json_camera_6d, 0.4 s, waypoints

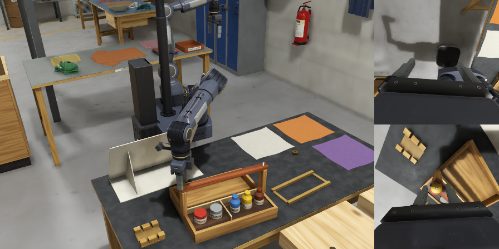R -18 224 1379, 4 89 46, 30 -45 84, 45. L 170 -564 2230, 4 88 48, 40 42 -81, 110. Base. Camera 1060, -4 -88 -48
{"right": {"position": [-0.018, 0.224, 1.379], "rotation": [-0.953, -0.107, 0.283, 0.300, -0.452, 0.840], "gripper": 0.045}, "left": {"position": [0.170, -0.564, 2.230], "rotation": [0.915, -0.225, 0.334, 0.401, 0.423, -0.813], "gripper": 0.110}, "base": [0.000, 0.000, 0.000]}

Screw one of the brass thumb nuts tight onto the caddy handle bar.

{"right": {"position": [-0.018, 0.223, 1.378], "rotation": [-0.772, 0.327, -0.545, -0.634, -0.338, 0.695], "gripper": 0.045}, "left": {"position": [0.169, -0.564, 2.229], "rotation": [0.915, -0.226, 0.334, 0.401, 0.422, -0.813], "gripper": 0.110}, "base": [0.000, 0.000, 0.001]}
